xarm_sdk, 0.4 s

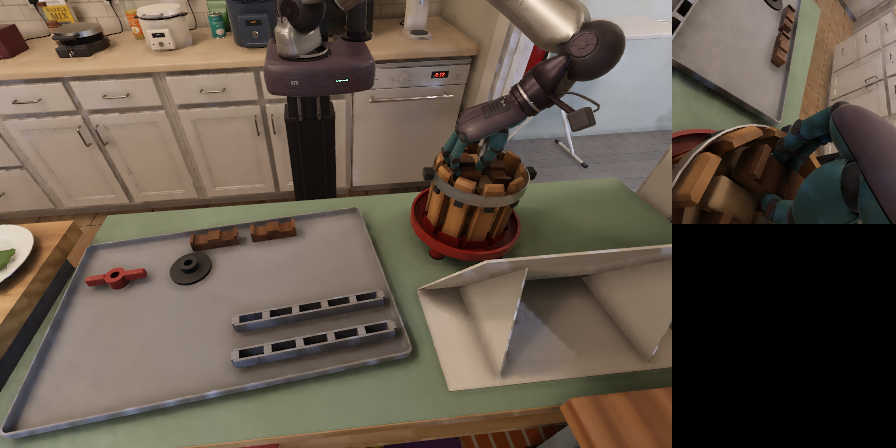R 500 292 1054, -18 3 -98, -14 -99 -1, 22, tips 15 28 124, 23 65 125, 7 65 125, -10 43 56, -22 42 51. Base. Camera 1012 1 1415, -73 5 -68, 9 100 -2
arm.set_servo_cartesian([500.1, 291.5, 1053.9, -179.6, 10.7, -7.9])
arm.set_gripper_position(199)
arm.move_thumb(14.7, 27.7, 123.9)
arm.move_index(23.4, 65.0, 125.4)
arm.move_middle(6.6, 65.2, 124.8)
arm.move_ring(-10.4, 43.3, 55.7)
arm.move_little(-21.8, 41.7, 51.1)
base.move(0.0, 0.0, 0.0)

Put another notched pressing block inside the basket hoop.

arm.set_servo_cartesian([500.0, 292.4, 1050.9, -179.5, 10.8, -7.8])
arm.set_gripper_position(70)
arm.move_thumb(16.8, 47.3, 117.7)
arm.move_index(22.1, 54.5, 122.1)
arm.move_middle(5.8, 56.2, 121.3)
arm.move_ring(-10.2, 42.8, 55.8)
arm.move_little(-21.4, 41.6, 51.1)
